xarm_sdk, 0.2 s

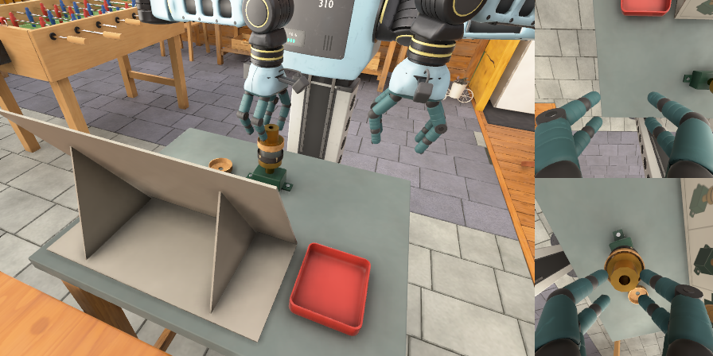R 399 25 145, 0 0 -100, 98 -20 0, 38, tips 19 -27 131, 19 27 131, -19 27 131, -19 -26 131. L 380 283 189, 0 0 -100, 11 -99 0, 57, tips 19 37 131, 19 -37 131, -19 -37 131, -19 36 131. Base. Camera 900 278 458, -70 -34 -63, -46 89 3
right.set_servo_cartesian([399.5, 24.5, 145.4, -179.8, 0.1, 78.6])
right.set_gripper_position(289)
right.move_thumb(18.7, -26.9, 131.3)
right.move_index(18.6, 27.3, 131.3)
right.move_middle(-18.6, 26.8, 130.8)
right.move_ring(-18.6, -26.5, 131.0)
left.set_servo_cartesian([379.7, 283.0, 188.8, 179.8, 0.2, 6.1])
left.set_gripper_position(433)
left.move_thumb(18.6, 36.6, 131.0)
left.move_index(18.6, -36.5, 130.8)
left.move_middle(-18.6, -36.5, 130.8)
left.move_ring(-18.6, 36.3, 130.8)
base.move(0.0, 0.0, 0.0)

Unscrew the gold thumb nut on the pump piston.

right.set_servo_cartesian([389.1, 30.9, 145.9, -179.8, 0.2, 40.1])
right.set_gripper_position(288)
right.move_thumb(18.7, -27.4, 131.3)
right.move_index(18.6, 27.0, 131.2)
right.move_middle(-18.6, 27.1, 130.7)
right.move_ring(-18.6, -26.8, 131.1)
left.set_servo_cartesian([379.7, 283.2, 188.7, 179.8, 0.2, 6.1])
left.move_thumb(18.6, 36.4, 130.7)
left.move_index(18.6, -36.9, 130.8)
left.move_middle(-18.6, -36.9, 130.8)
left.move_ring(-18.6, 36.7, 130.9)
